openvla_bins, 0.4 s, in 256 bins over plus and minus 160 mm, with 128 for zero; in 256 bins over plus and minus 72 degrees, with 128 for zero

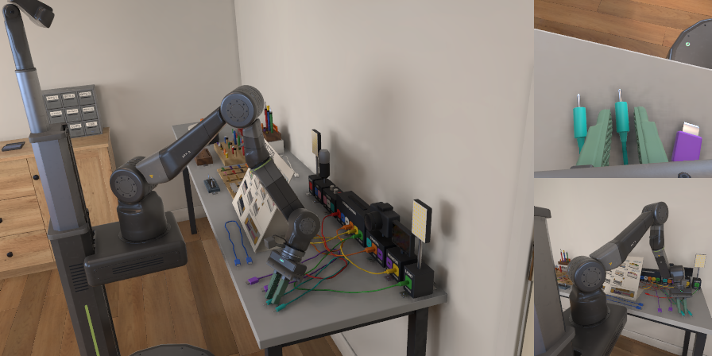R 16 332 1345, -39 92 1, -58 -26 77, 21. Base. Camera 1619, -7 -93 -37

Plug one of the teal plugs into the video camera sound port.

128 128 128 128 128 128 0 128 128 128
